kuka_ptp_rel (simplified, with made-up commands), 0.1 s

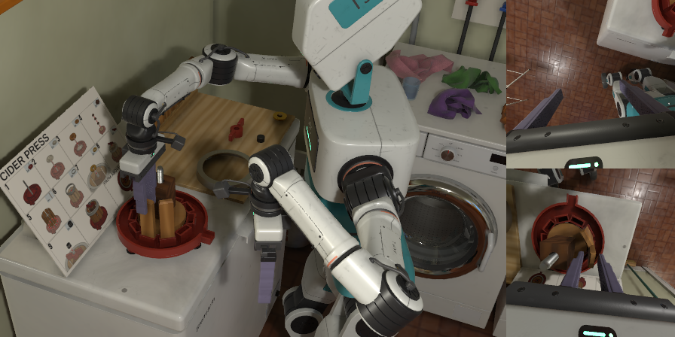R joints 99 -2 -90 58 -82 94 -96, 522 38 166, 0 0 -100, 40 92 0, 32. L joints 153 82 -117 131 -60 111 -128, 270 340 259, 0 0 -100, 0 -100 0, 128. Torso joints 378. Base. Camera 377 1271 1243, -6 -78 -62, -100 5 5

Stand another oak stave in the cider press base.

R: PTP_REL {A1 0.27, A2 -0.06, A3 0.14, A4 -0.16, A5 0.15, A6 0.27, A7 -0.07}
